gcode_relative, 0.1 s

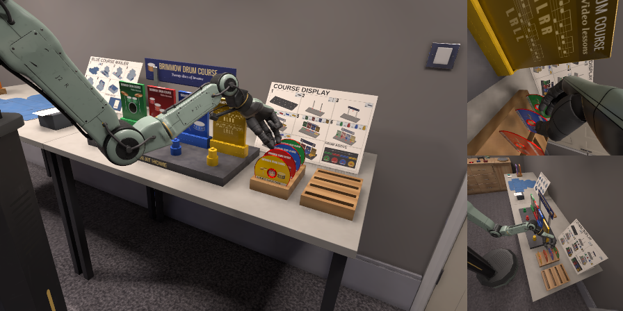R 436 -594 116, -34 -55 -76, 87 -48 -5, 23, tips 20 34 149, 31 75 150, 8 76 150, -13 48 80. Base. Camera -493 -425 485, 91 -4 -41, -2 -100 4

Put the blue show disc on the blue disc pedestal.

G91 G1 X-1.9 Y-3.3 Z-4.7 A0.0 B0.0 C0.0 S15.5
M100 (thumb) 0.1 1.4 0.0
M100 (index) 0.0 -1.1 -0.2
M100 (middle) 0.0 -1.6 0.0
